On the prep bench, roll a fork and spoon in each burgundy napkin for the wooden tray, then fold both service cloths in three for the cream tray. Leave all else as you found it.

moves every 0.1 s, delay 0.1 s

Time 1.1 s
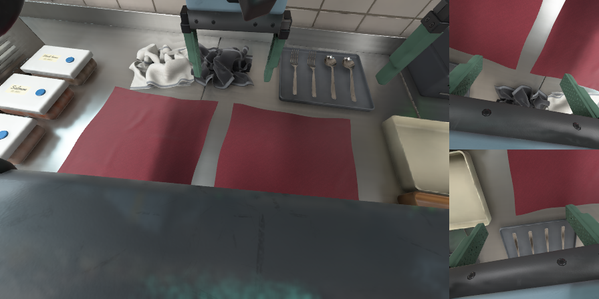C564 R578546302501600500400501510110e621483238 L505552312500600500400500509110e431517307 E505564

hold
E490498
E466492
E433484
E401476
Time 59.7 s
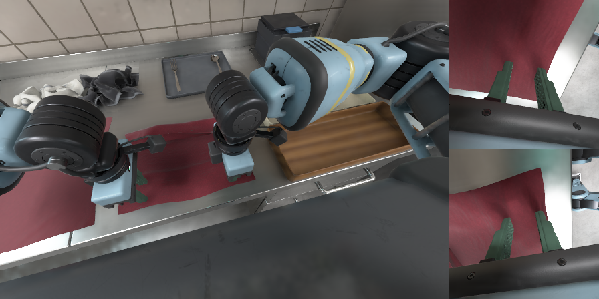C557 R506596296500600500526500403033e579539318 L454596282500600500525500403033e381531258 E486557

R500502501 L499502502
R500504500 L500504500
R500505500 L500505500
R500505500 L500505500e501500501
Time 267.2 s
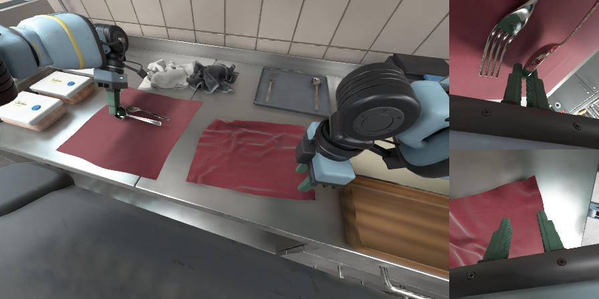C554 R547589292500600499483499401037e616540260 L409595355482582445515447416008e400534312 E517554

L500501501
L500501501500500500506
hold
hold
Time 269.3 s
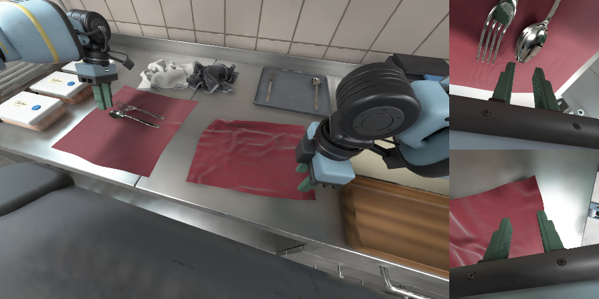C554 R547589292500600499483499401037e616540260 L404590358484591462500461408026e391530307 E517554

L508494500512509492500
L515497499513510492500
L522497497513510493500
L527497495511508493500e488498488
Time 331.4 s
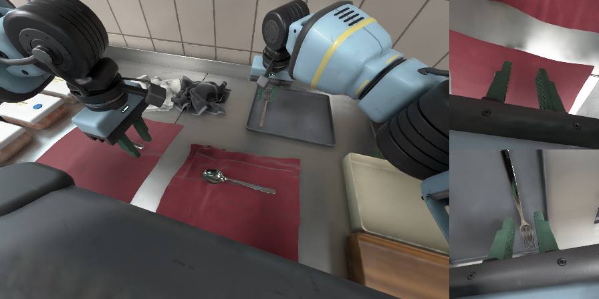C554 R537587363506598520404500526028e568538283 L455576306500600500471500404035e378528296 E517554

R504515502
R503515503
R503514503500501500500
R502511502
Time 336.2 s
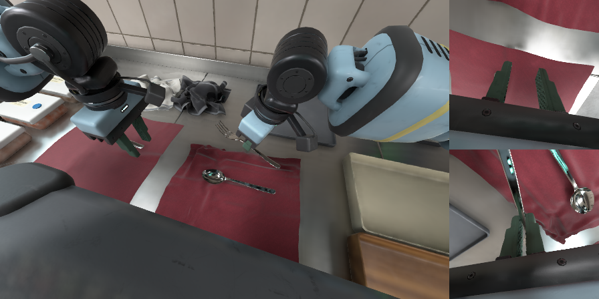C554 R517583311484598514437501423007e596539275 L455576305500600500471500404035e378528296 E517554

R488506472499484500500e498501501
R490506477500484500500
R492506482500484500500
R494505487500485500500
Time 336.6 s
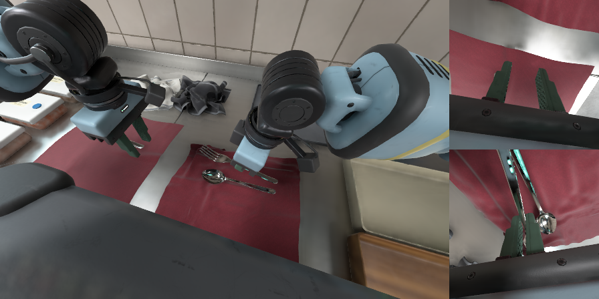C554 R511586299481598509458500409007e596540275 L455576305500600500471500404035e378528296 E517554

R496505492500487500500
R497506495500492500500
R499507498
R500507499
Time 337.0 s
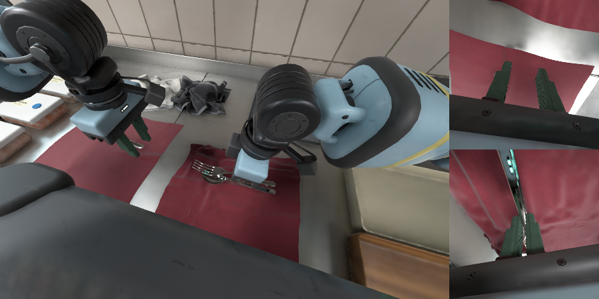C554 R509588294480598505476500403007e595543275 L455576305500600500471500404035e378528296 E517554

R500507499
R499507499
R499507500
R500506500
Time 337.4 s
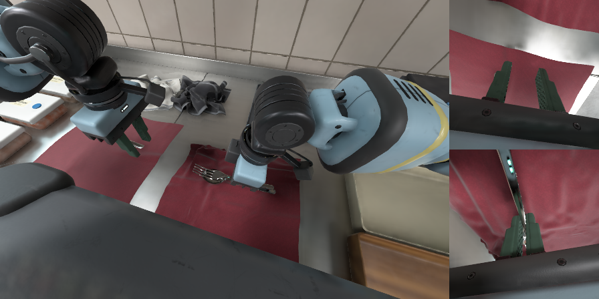C554 R509592294480598505476500403007e595545275 L455576305500600500471500404035e378528296 E517554

R500505500
R500503500
hold
hold
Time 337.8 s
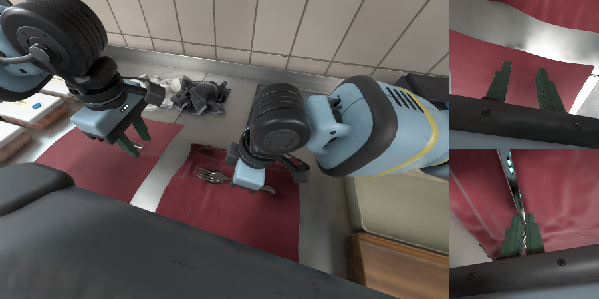C554 R509594294480598505476500403007e595546275 L455576305500600500471500404035e378528296 E517554

R503501499
R506501498
R505502499
R503503500500500500510
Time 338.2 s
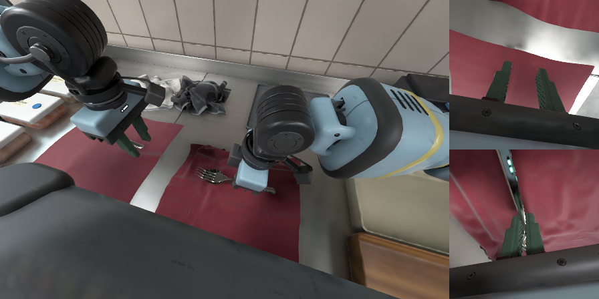C554 R511594293480598505476500403007e596546274 L455576305500600500471500404035e378528296 E517554

R501503500500500500503
R500501500500500500505
hold
hold
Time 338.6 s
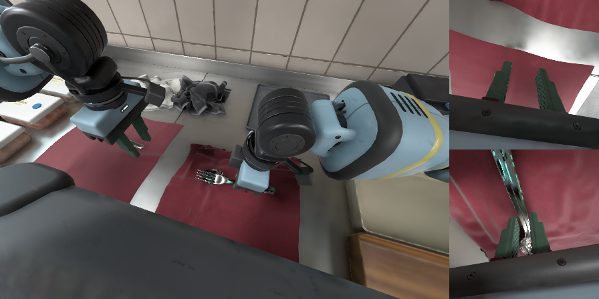C554 R511595294480598505476500403019e597547274 L455576305500600500471500404035e378528296 E517554

hold
R500500500500500500508
hold
hold
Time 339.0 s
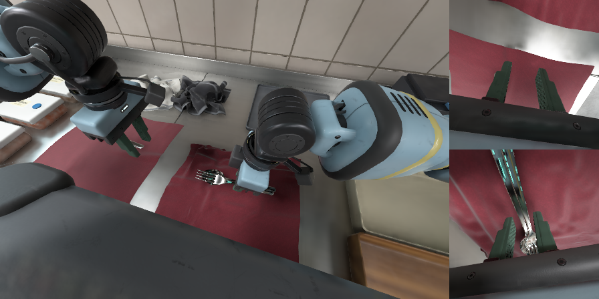C554 R511595294480598505476500403027e597547274 L455576305500600500471500404035e378528296 E517554

hold
R500493500 L502500502
R501486499 L504500503
R502483499 L505501504
R503482499 L507502505
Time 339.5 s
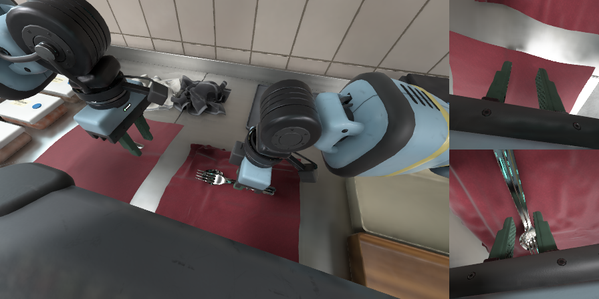C554 R511591293480598505476500403027e597545274 L456576306500600500471500404035e379527296 E517554

R504484499e504488498 L510502506
R506488499500500500503 L512502507
R509494500499500498500 L515504507500499500500
R513499503499500495500 L519506507500498500500
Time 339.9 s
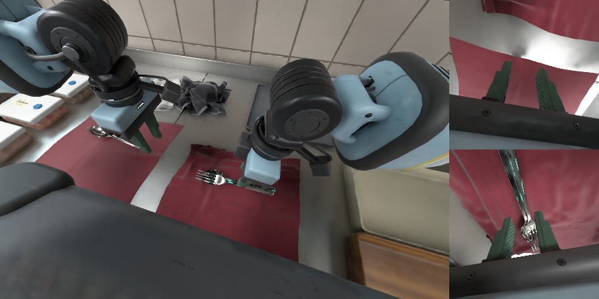C554 R514585293480598505476500403030e598541273 L461577309500600500471500404035e383527300 E517554

R517501506499500493500 L522507508
R521501508498500494504 L524508508500499500500
R525501511498500494500 L526509507500498499500
R528502513499500494500 L528510507
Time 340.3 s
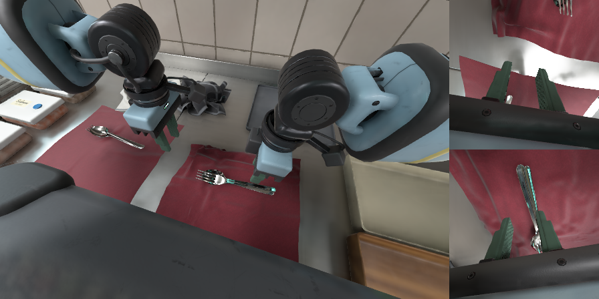C554 R522585296489599502476500403034e600539272 L471581313500600499473499404035e392527307 E517554

R528502514499500494500 L527510507501499500500e528497514
R527502514499500495500 L527510506500499500500
R525502513499500496500 L524509506500499500500
R521502511499500496503 L520508505
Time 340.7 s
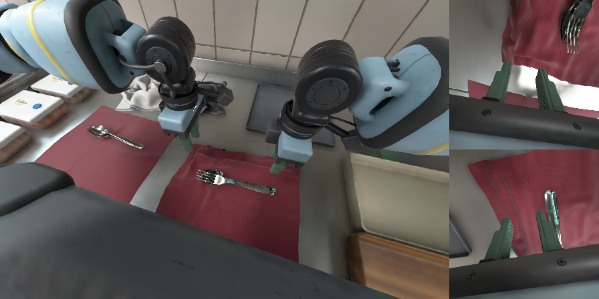C554 R534586302497600500476500403034e605538270 L483585315500600500475499403035e404526313 E517554

R512502506 L512504502501499499500
hold
hold
hold
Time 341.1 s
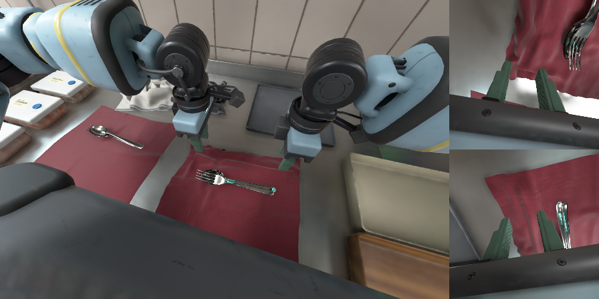C554 R539587304500600500476500403037e606538268 L487586316500600500476500403035e409527316 E517554

R500500501
hold
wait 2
L500500501 B499500500
R500500502 L500500503 B498500500
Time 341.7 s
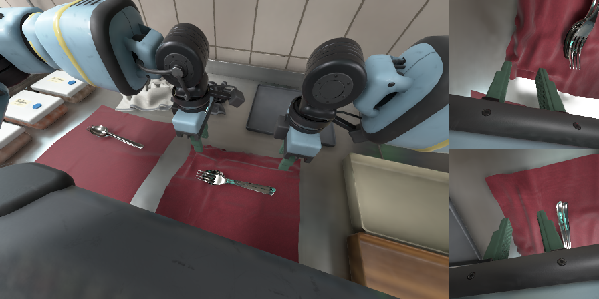C554 R539587304500600500476500403037e606538268 L487586316500600500476501403035e409527315 E517554

R501500503 L501500503 B497500500
R502500504 L502500504 B495500500
R502500506 L502500506 B493500500
R502499508e498495501 L502500507 B492500500
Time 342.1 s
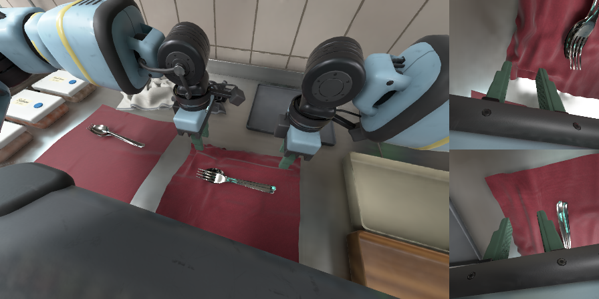C554 R539587305500600500476500403037e606538268 L487586318500600500476500403035e410527315 E517554

R502499509 L502500509 B491500500
R503500510 L503500511 B489500500
R504501512 L504500512 B488500500
R504500512 L504500511 B487500500
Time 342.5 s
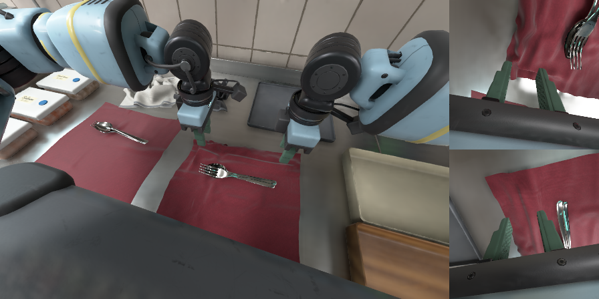C554 R540587309500600499476499403037e605537269 L488587322500600500476500403035e411528316 E517554

R504500513 L504500513500500500500 B486500500
R504500514 L504500514 B485500500
R504499515 L504500514 B484500500
R504499515 L504500514 B484500500
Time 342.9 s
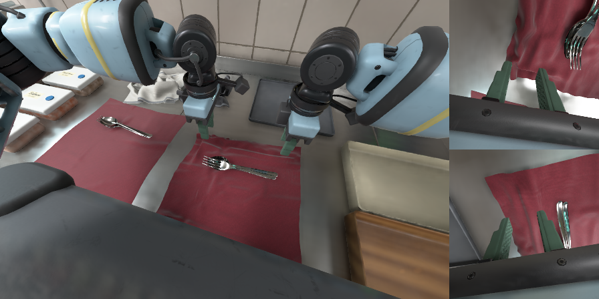C554 R542587315500600499476499403037e604538270 L490587328500600500476500403035e413528317 E517554

R504500515 L505500515 B484500500
R505501515 L505500515 B484500500
R505500515 L505500515 B484500501
R504500515 L505500515500500500500 B485500501
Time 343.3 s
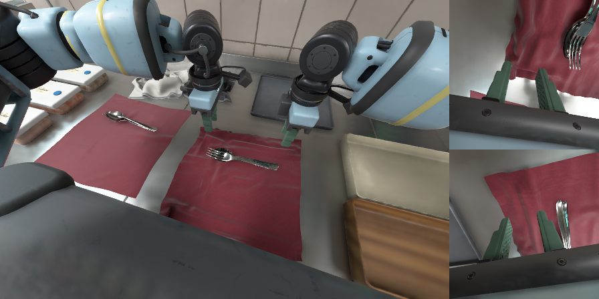C554 R544587321500600499476499403037e601538271 L492587334500600500476500403035e416529317 E517554

R504500514 L504500514 B485500500
R504500514 L504500514 B486500500
R504500513 L504500513e506498501 B487500500
R503500512 L504500511e507497501 B488500500
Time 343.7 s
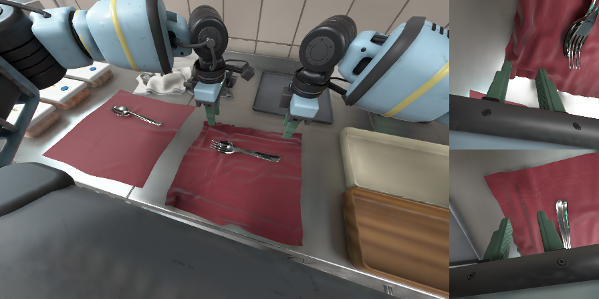C554 R546587328500600499476499403037e599538273 L494587341500600500476500403035e420530319 E517554

R503500511 L503500510 B488500500
R503500509 L503500510 B490500500
R503500508 L503500508 B491500500
R502500507 L502500507 B493500500
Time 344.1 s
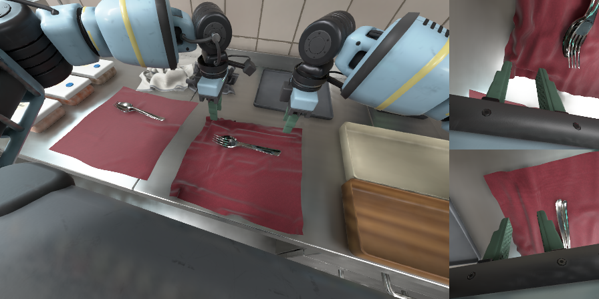C554 R547587333500600499476499403037e596538274 L495587345500600500476500403035e423529319 E517554

R502500505 L501500505 B495500500
R501500504 L501500504 B496500500
hold
hold
